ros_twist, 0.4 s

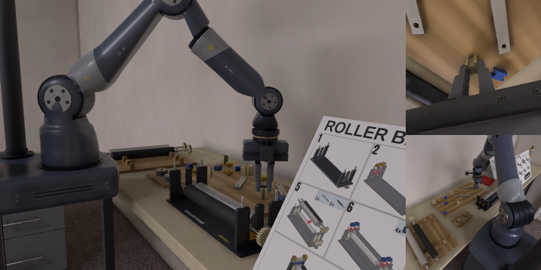R 490 -259 44, -1 0 -100, 85 -52 -1, 16. Base. Camera -94 -979 337, 48 86 -17, 87 -49 0

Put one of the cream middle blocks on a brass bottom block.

twist: {linear: {x: -0.008, y: 0.005, z: 0.128}, angular: {x: 0.00, y: 0.00, z: -0.20}}
gripper: {position: 0.009}
cmd_vel: {linear: {x: 0.000, y: 0.000}, angular: {z: 0.000}}
